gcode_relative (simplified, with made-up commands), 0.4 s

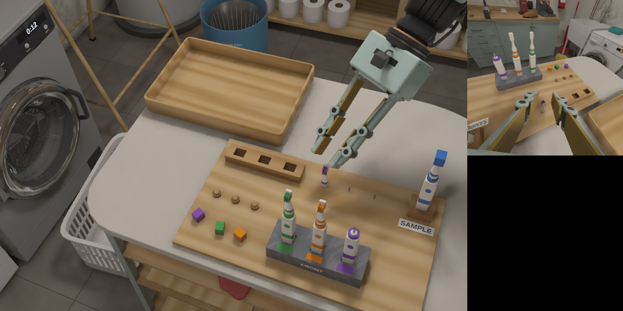R 774 54 1002, 35 62 -70, 87 -49 0, 37. Camera 629 723 1839, 30 -55 -78, -91 -40 -8

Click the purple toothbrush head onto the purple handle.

G91 G1 X0.1 Y-0.4 Z-8.2 A0.0 B-0.1 C-0.3 S36.8
